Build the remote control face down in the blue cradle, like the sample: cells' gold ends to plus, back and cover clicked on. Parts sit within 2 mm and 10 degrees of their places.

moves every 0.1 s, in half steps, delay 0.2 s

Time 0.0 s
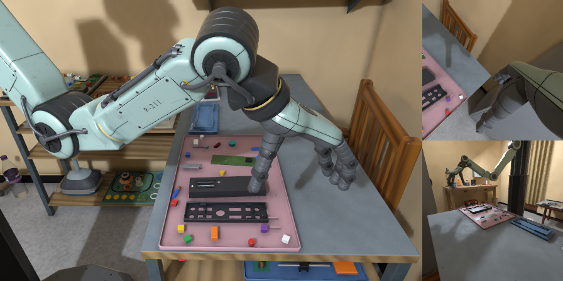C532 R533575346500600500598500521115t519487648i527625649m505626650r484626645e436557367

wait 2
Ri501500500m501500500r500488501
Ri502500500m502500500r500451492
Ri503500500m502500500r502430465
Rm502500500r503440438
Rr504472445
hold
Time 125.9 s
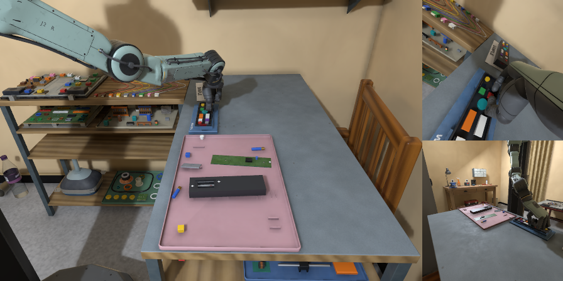C532 R497629532496600499509501600005t522538629i524574631m508552589r486548580e439552446

R490474459
R487482443500500500500
R484488436500502500500
R482494424500502500500
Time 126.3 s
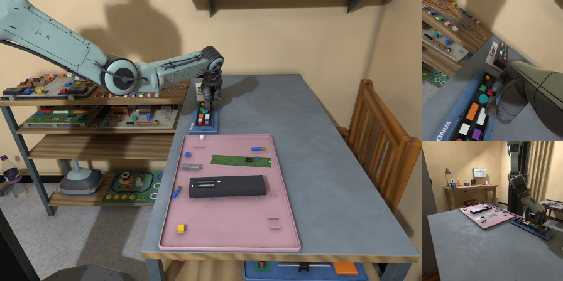C532 R496624525497600499509501600005t522539629i524574631m508552590r486548580e436559441

R478500406500502500500
R476502392500502500500
R472502383500502500500
R472502376500502500500
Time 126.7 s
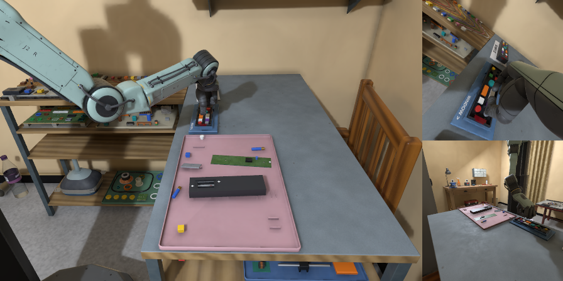C532 R492623507498600500511500599005t522539629i524574631m508552590r486548580e427572428

R472502374500502500500
R472502374500502500500
R470502375500502500500
R472508383498502501500
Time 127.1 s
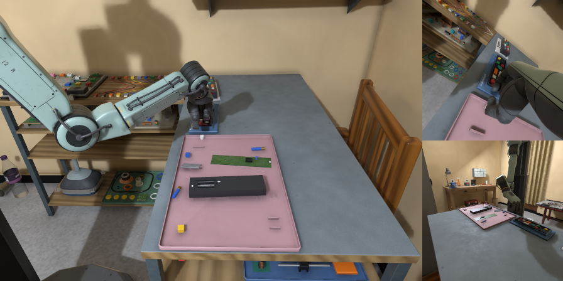C532 R486623480499600502513498599005t522539629i524574631m508552590r486548580e414583411

R477520396498502501500
R483530421
R491530455498500501500
R495522480
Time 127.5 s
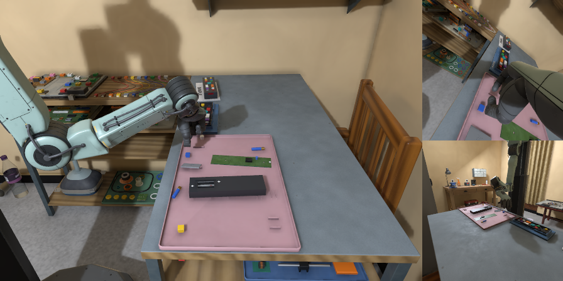C532 R480625456500600503515497599005t522539629i524574631m508552590r486548580e402588400

hold
R499504498
hold
hold
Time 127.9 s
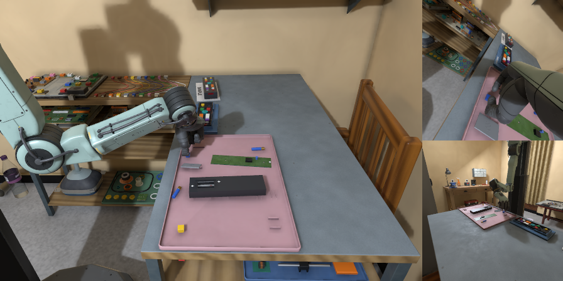C532 R479629452500600502515498599005t522539629i524574631m508552590r486548580e398589398

hold
R500502500
R500508500
R500512500
R500514500
R500512500
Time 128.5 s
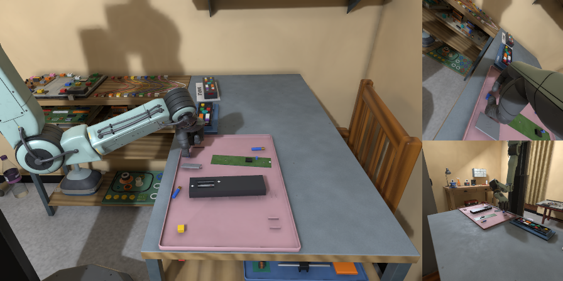C532 R479630451500600502515498599005t522539629i524574631m508552590r486548580e398589398

R500510500
R500506500
R500504500t500502500i500497500
Rt500505500i501494500
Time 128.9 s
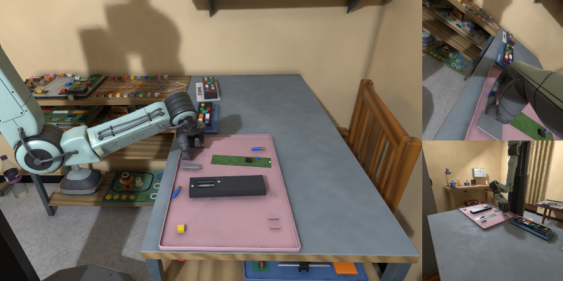C532 R479633451500600502515498599005t522539629i524574631m508552590r486548580e398589397

hold
Rt500504499i501494499
Rt500500499i500498499
Rt501501498i501497498m500500497r500500498
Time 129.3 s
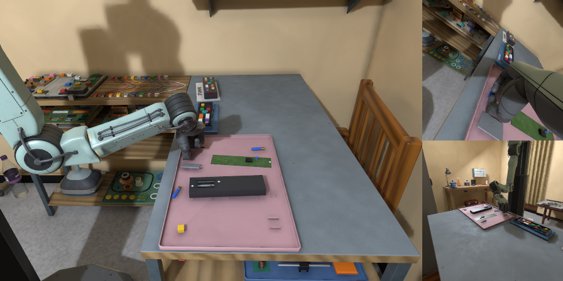C532 R479633451500600502515498599001t522542630i524570632m508552590r486548580e398589397

R500498500m500500496r500500496
R499484504t501503498i501497498
R502468512i500497499m500500496r500500497
R505452534t500503499r500501498
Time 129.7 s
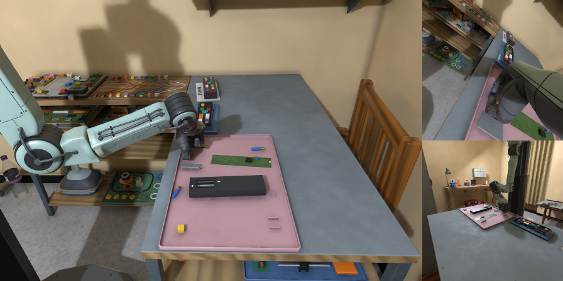C532 R479633452500600502515498599001t522540629i525569631m508552586r486548577e398589397

R508442561
R512458591
R515480611500498500500
R516494621
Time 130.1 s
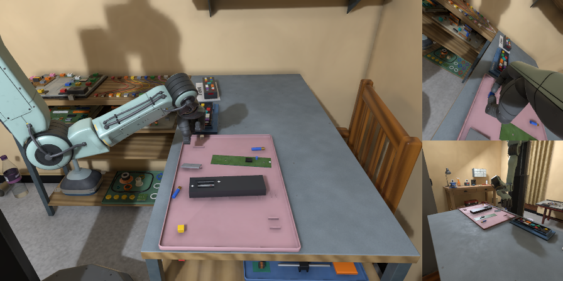C532 R481622461500600502515498599001t522540629i524569631m508552583r486549574e402588400

R516500621
R516500621502498499500
R516500621
R516500621
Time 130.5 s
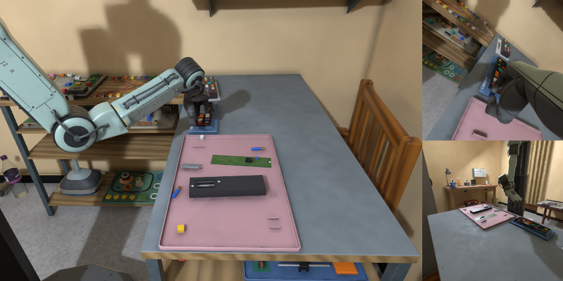C532 R484621488500600501513499599001t522540629i524569631m508552583r486549574e412583411

R516500621
R517500617502498499500
R515502611
R514510595
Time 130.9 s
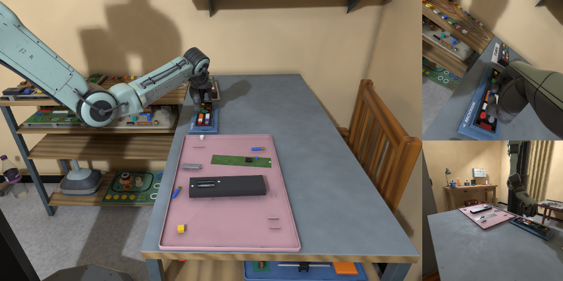C532 R487621515499600501512499599001t522540629i524569631m508552583r486549574e422575427

R512522578503500497500
R509528558
R505526534
R503520514
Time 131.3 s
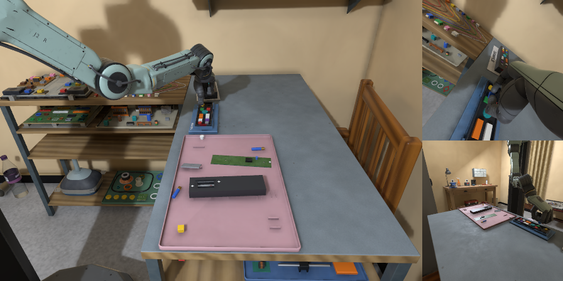C532 R490624535500600501511499599001t522540629i524569631m508552583r486549574e430562442

R503512501
R501504497
hold
hold
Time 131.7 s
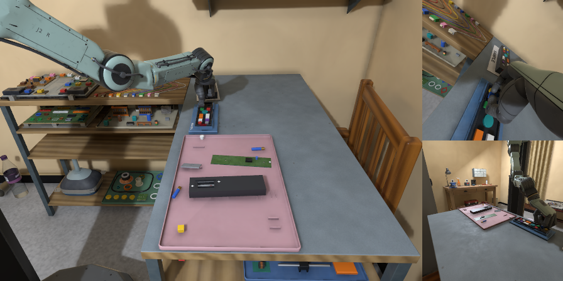C532 R490627538500600501511499599001t522540629i524569631m508552583r486549574e432558446

hold
R502500499499500503500
R502500499500500506500
R502500499500500506500
R502502499500500506500
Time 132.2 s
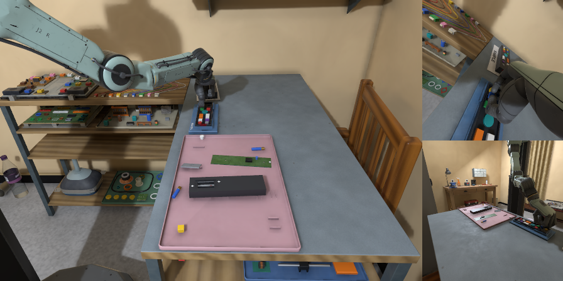C532 R490628538500600501511499599001t522540629i524569631m508552583r486549574e432558446

R500506500
R500508500
hold
R500502500i500498499m500500499r500500499
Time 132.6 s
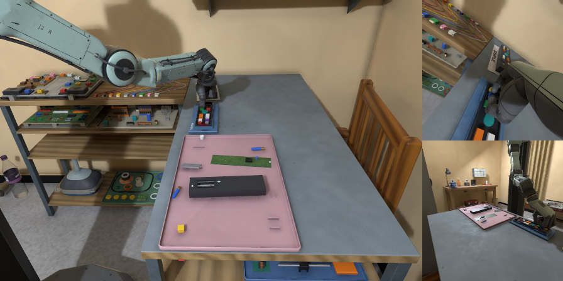C532 R491628538495600501512499599001t522540629i524569631m508552583r486549574e435555447

R500502500t500501500i500499500m500500499
Rt500499500i500501500m500500501r500500501
Rm500500501r500500501
Rt500498500i500502500
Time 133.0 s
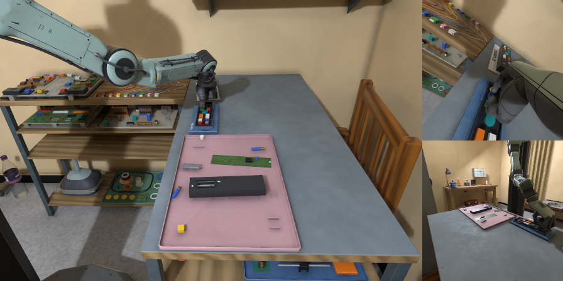C532 R491629538495600501511499599001t522540629i524569631m508552582r486549574e435555447

Rt500497500i499505500m500500502r500500502
Rt500498500i499504499m500500504r500499504
Rt500500499m500500505
Rt500501500m500500503r500500503
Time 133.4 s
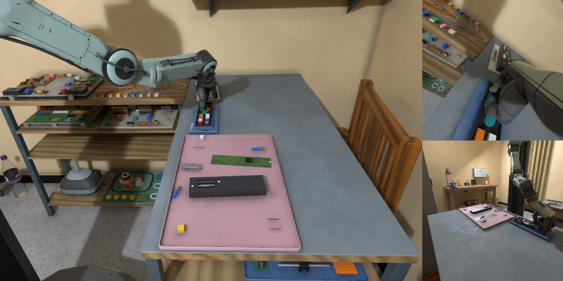C532 R491629538495600501511499599004t522539629i524571632m508552584r486549575e435555447

Rm500500502
Rr500500501
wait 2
R499484490500504500500
R498470475500508500500
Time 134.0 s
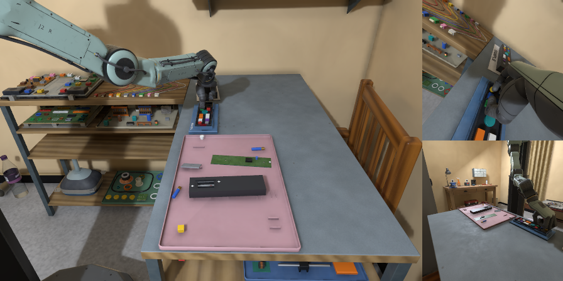C532 R491629538495600501511499599005t522539629i524574631m508552589r486549579e435555447

R498474456500510500500
R495484442500514500500
R495490436500516500500
R495494424500518500500
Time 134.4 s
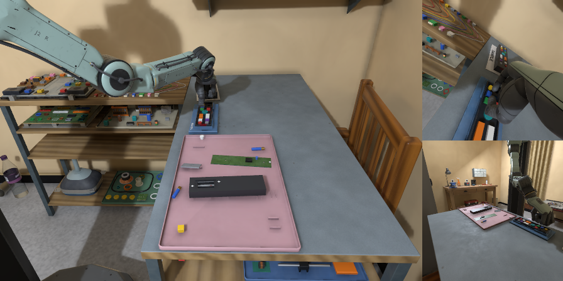C532 R490625533496600502516499599005t522539629i524574631m508552589r486548579e431562441

R494498409498522501500
R491500395498526501500
R492500384498528501500
R491502374498530501500
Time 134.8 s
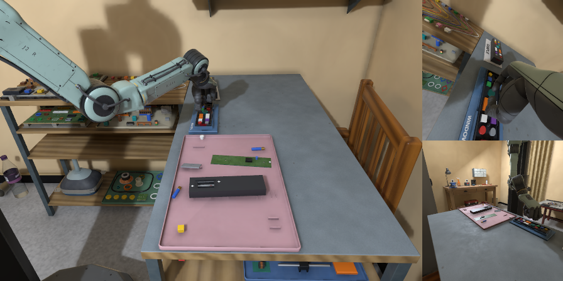C532 R489623516496600503531498595005t522539629i524574631m508552589r486548579e422574428

R490504372497532499500
R489504370497532499500
R489502370498532501500
R492502372498532501500
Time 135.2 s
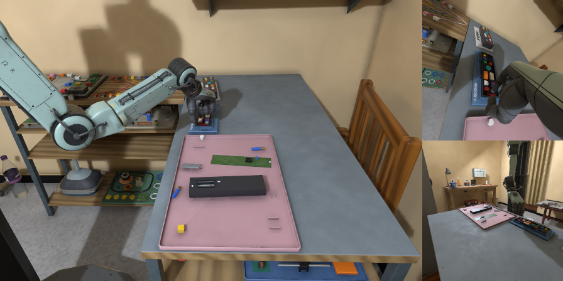C532 R488623493497600504549498587005t522539629i524574631m508552589r486548579e408585412

R492502372496534499500
R491502370496534499500
R492502372498532501500
R492502372498532501500
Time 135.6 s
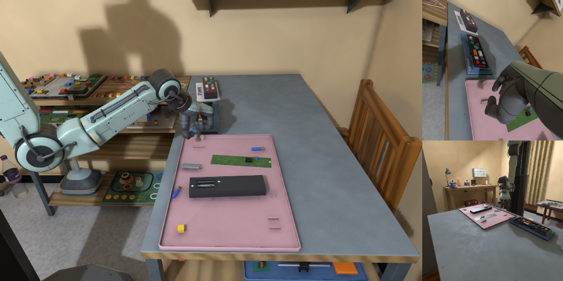C532 R485623462499600504571498570005t522539629i524574631m508552589r486548579e393590399

R490502372496532499500
R490502372496532499500
R492502372496532501500
R491502370496532501500
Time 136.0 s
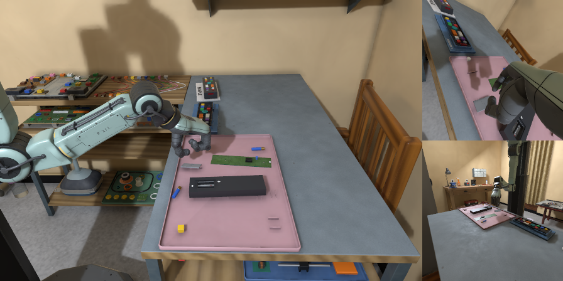C532 R483623434501600504586498551005t522539629i524574631m508552589r486548579e379591392

R491502370496532499500
R491502370496534499500
R492502372496534499500
R491506376496532501500
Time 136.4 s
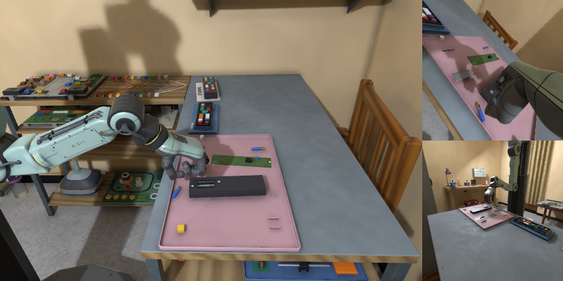C532 R482623405501600503596498529005t522539629i524574631m508552589r486548579e371590393

R492518391496528501500
R493528412496522501500
R496530444496514501500
R499524473
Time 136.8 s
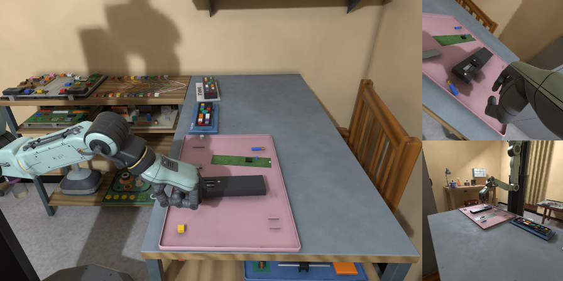C532 R480624379502600502600498506005t522539629i524574631m508552589r486548579e369590395

R501514491497502499500
hold
hold
R499504498498502501500
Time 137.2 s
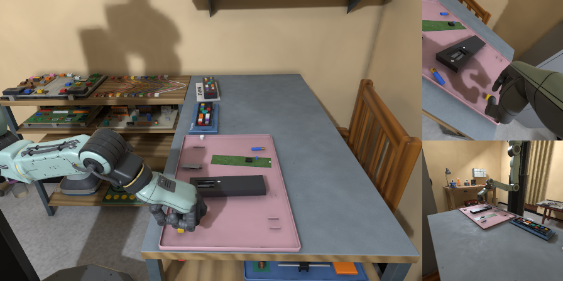C532 R479629371502600501600498500005t522539629i524574631m508552589r486548579e369590396

R499508498498504501500
R500512500500504500500
R500514500
R500512500
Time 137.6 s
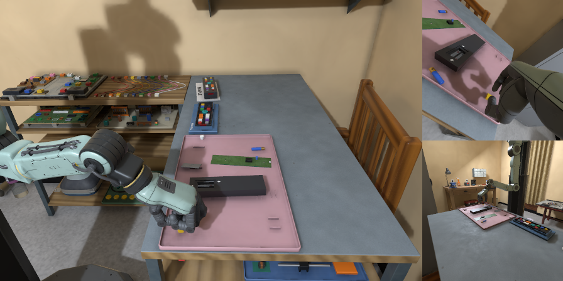C532 R479630371502600500600498498005t522539629i524574631m508552589r486548579e369590396

R500508500
R500506500
R500506500t500501500i500498500
Rt500505500i500495500
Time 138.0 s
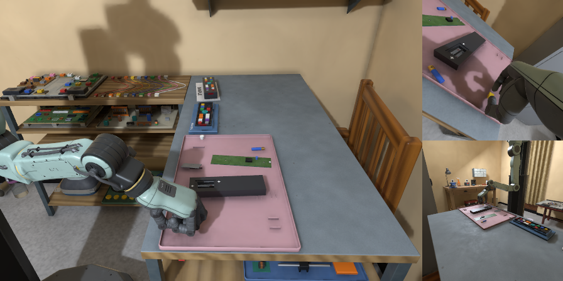C532 R479632371502600500600498497005t522539629i524574631m508552589r486548579e368590397

hold
Ri501495500
Rt500499499i500499499
Rt501501498i501498498m500500499r500500498
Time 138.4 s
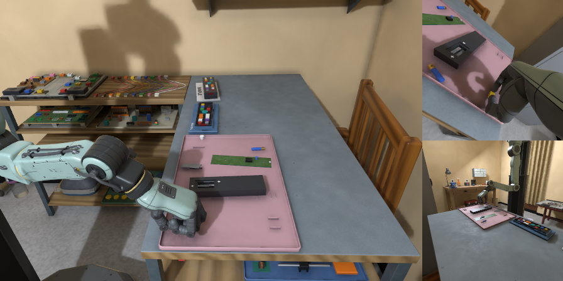C532 R479633371502600500600498497001t522542629i524571631m508552589r486548579e368590397

R501498502m500500497r500500497
R500484506500498500500t500503499i500497499m500500496r500500496
R501468515500496500500m500500496r500500497
R505452540500490500500m500500497r500501497
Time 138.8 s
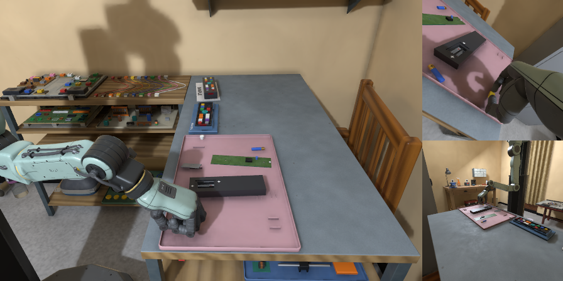C532 R479633371502600500600498497001t522541628i525570630m508552588r486549578e368590397

R510444571500482500500m500500498
R512458597500474500500
R514478614501470502500
R514492620501470502500
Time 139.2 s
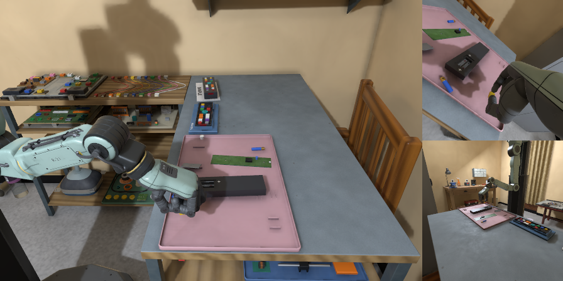C532 R480623380502600499600498505001t522541629i524570631m508552583r486549574e369590395

R512498621502468499500
R512500621504468499500
R514502620503468501500
R514502622503468501500
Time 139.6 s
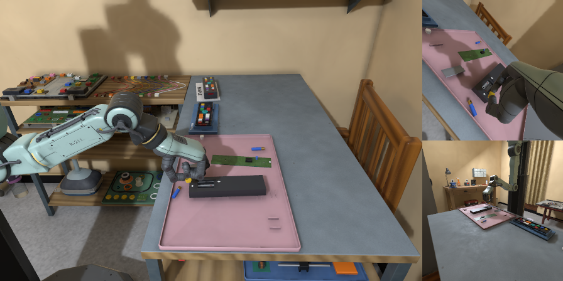C532 R483621406502600499596499527001t522541629i524570631m508552583r486550574e373590392

R514500622504468499500
R514500622504468499500
R514500622503468501500
R514500620503468501500
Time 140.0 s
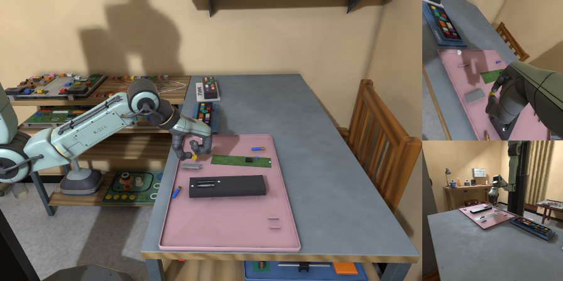C532 R486621432502600500587499549001t522541629i524570631m508552583r486550574e382591393

R514500620502468499500
R514502622502468499500
R513500623503470501500
R514500622504470501500
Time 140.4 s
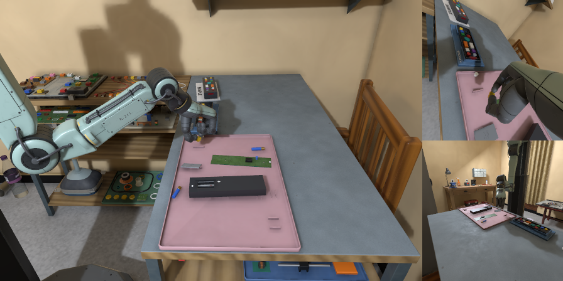C532 R489621459501600500573499569001t522541629i524570631m508552583r486550574e395589400

R514500622504468499500
R514500620502468499500
R514498620502468499500
R515500617502470499500
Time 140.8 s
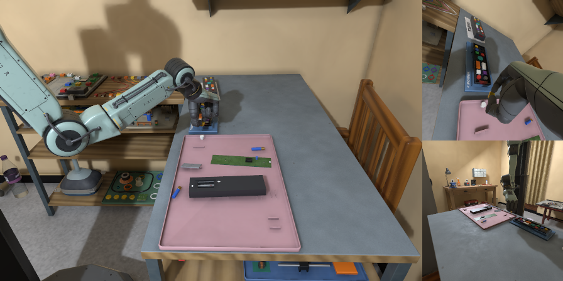C532 R491621482501600501557499582001t522541629i524570631m508552583r486550574e409585412

R514500616502472499500
R512500604504474499500
R510500592504476499500
R509502582502478499500
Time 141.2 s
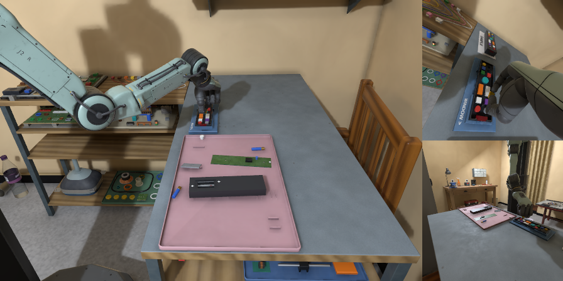C532 R494621511500600500534500594001t522541629i524570631m508552583r486550574e422575427

R508508567502482499500
R509518552502486499500
R507522546502488499500
R506522536502492499500
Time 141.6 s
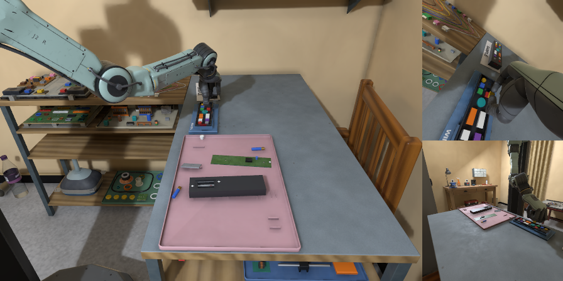C532 R496622529500600500518500598001t522541629i524570631m508552583r486550574e432562440

R503522520502496499500
R501516508
R503506501502500499500
hold
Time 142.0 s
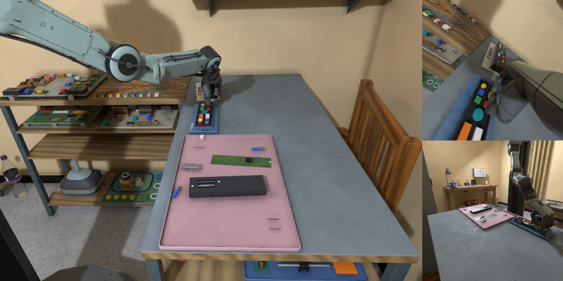C532 R497627537500600501511499599001t522541629i524570631m508552583r486550574e438552448

hold
R500500500
hold
hold
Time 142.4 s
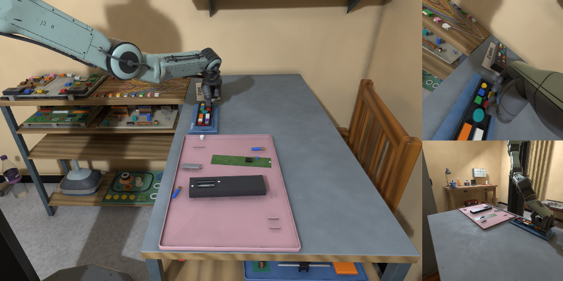C532 R497628537500600501511499599001t522541629i524570631m508552583r486550574e438551448

R500498500499500503500
R502500499499502504500
R502500499500502506500
R501502497498502507500t501503499i500498499m500500499
R501504497
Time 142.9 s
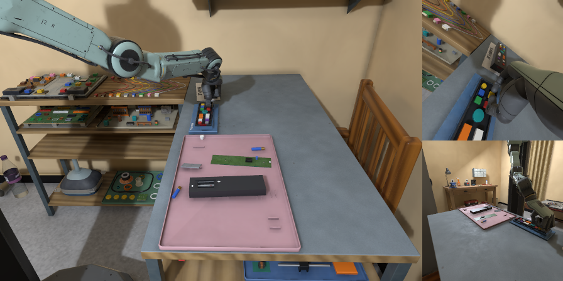C532 R497628537498600501512499599001t522541629i524570631m508552583r486550574e439550449

R500508500
R500506500
R500504500t501502499
Rt500501500i500499500
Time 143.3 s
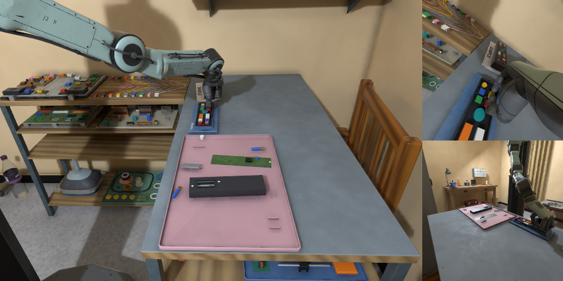C532 R497629537495600500513500599001t522541629i524570631m508552582r486550574e441546450

Rt500499500i500501500
hold
Rt500498500i500502500
Rt500497500i500504500m500500503r500499503
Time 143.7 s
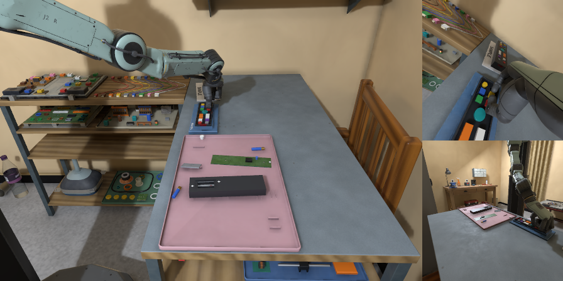C532 R497629537495600500513500599001t522541629i524570631m509552582r486550574e441546450

Rt500498500m500500505r500499504
Rm499500506r500499504
Rr500500503
hold
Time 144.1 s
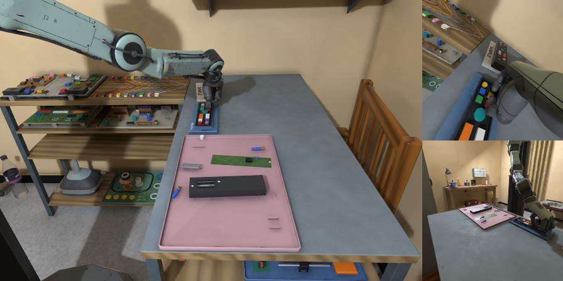C532 R497629537495600500513500599005t522539629i524573631m508552584r486549575e441546450

Rm500500501
Rr500500501
hold
R500498500
R498488494500504500500
R498478488500508500500
R497478478500514500500
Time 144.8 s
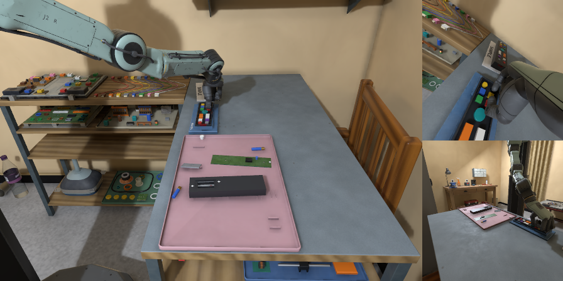C532 R497629537495600500513500599006t522538629i524575631m508552589r486548580e441546450

R498482469500518500500
R496490463500522500500
R494490464500524500500
R493492456500528500500
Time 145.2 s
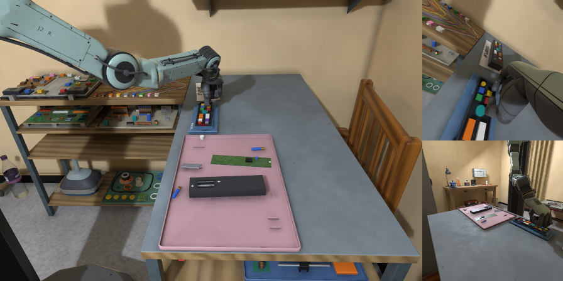C532 R497625533496600501522500597006t522538629i524575631m508552589r486548580e435558443

R494496445499534498500
R491500436499540498500
R489500424499548498500
R489502413497556499500
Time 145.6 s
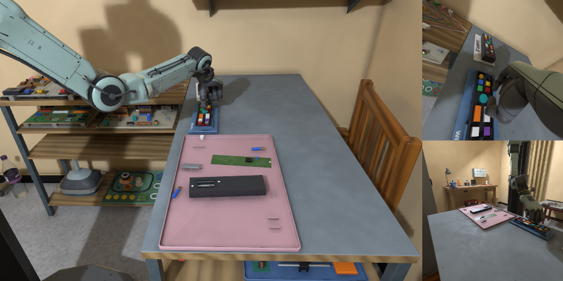C532 R496623523497600502543499590006t522538629i524575631m508552589r486548580e425570434

R489502406497560499500
R488502405497560497500
R486502405495560498500
R487502407496560499500
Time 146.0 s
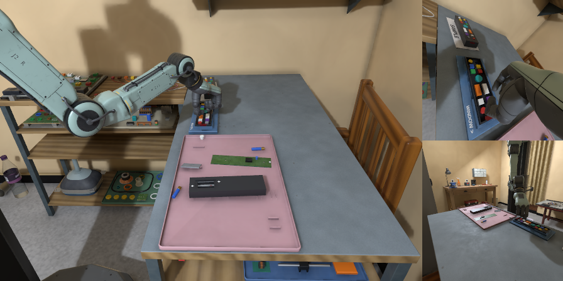C532 R493623504499600503576498565006t522538629i524575631m508552589r486548580e412581422

R491506418496552499500
R492512435496542499500
R496516459496526499500
R498518482496512501500
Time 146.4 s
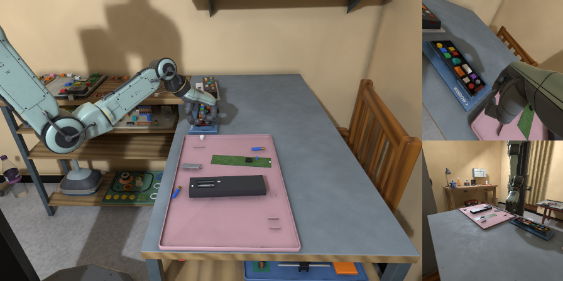C532 R491623484501600502596498527006t522538629i524575631m508552589r486548580e401586413

R500512494498504501500
hold
R500502500
hold
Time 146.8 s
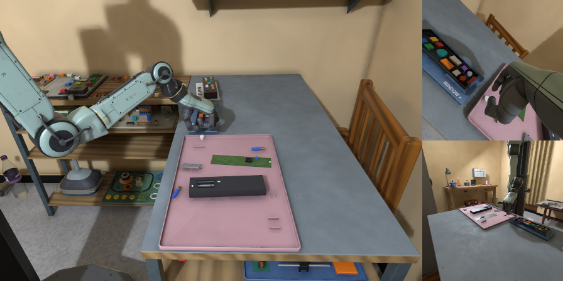C532 R490626479502600501599498515006t522538629i524575631m508552589r486548580e399587411

hold
R501504502
R500510500
R500516500
R500520500
